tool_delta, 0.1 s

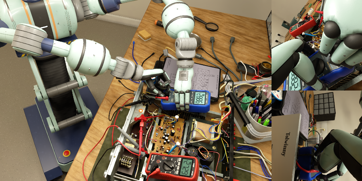R 158 743 643, 60 64 -48, 72 -19 67, 8, tips 14 30 124, 15 63 125, 6 44 74, -10 40 66. L 224 751 614, 26 96 -7, 26 0 97, 82, tips 15 3 125, 20 -94 125, 4 -94 125, -12 -94 122. Camera 879, 4 75 66, 100 -5 0

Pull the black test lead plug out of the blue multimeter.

R501500502499501500501t501500501i500501500m500500500r500500500 L500500501500500500485t499470501i500521500m500511499r500506501
